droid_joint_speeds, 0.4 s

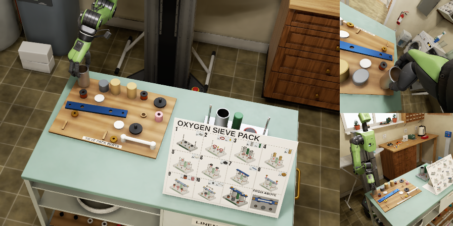R joints 15 16 110 -92 26, 534 -275 96, 0 0 -100, 90 -43 0, 44, tips 15 16 124, 24 76 125, 7 75 126, -10 42 57. Torso joints 757. Base. Camera 1825 247 1500, -63 -7 -78, -16 99 4

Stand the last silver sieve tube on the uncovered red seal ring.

[0.29, 0.03, 0.21, -0.51, -0.01, 0.69, 0.000, 0.000, 0.000, 0.000, 0.000, 0.000, 0.000, 0.000, 0.000, 0.000, 0.002, -0.001, 0.000, 0.000, 0.000, 0.000]
